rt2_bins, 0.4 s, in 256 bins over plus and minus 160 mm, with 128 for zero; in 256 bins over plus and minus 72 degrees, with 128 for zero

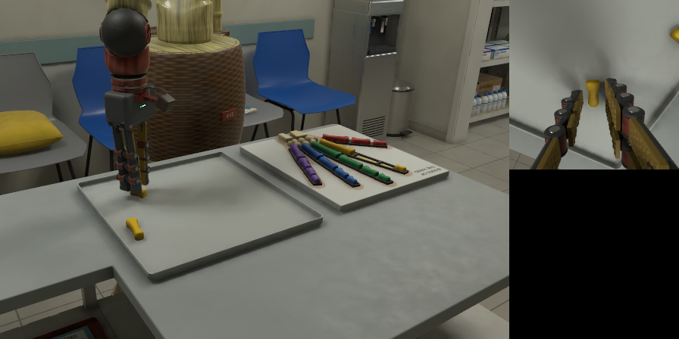R 392 -489 861, 0 0 -100, 23 -97 0, 27. Base. Camera 1137 -1062 1289, -57 72 -40, 78 63 2

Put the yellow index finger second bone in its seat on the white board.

0 128 128 120 128 128 128 203 128 128 128
